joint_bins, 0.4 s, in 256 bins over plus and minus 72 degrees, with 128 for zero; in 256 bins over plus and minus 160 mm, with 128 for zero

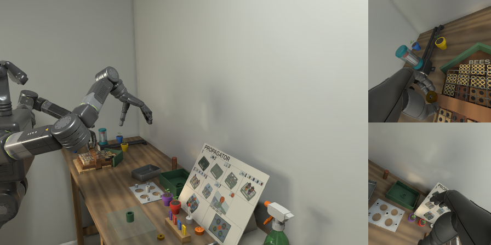R joints 108 34 -70 91 -105 96 -132, 524 -140 383, 0 0 -100, 100 9 0, 96, tips 15 -12 123, 21 106 124, 4 106 125, -13 107 122, -28 104 102. L joints 34 103 -53 128 47 -70 99, 323 501 85, -1 0 -100, -58 -81 0, 23, tips 16 -28 125, 24 -65 126, 6 -66 126, -10 -40 66, -21 -39 60. Torso joints 311. Base. Camera 365 -1448 713, 27 93 -25, 96 -28 -1

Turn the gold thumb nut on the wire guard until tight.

128 128 128 128 128 128 128 255 128 128 128 128 128 128 128 128 128 128 128 128 128 128 128 122 143 121 120 141 184 74 12 128 118 125 127 132 127 128 133 126 128 128 125 128 128 125 128 128 128 128
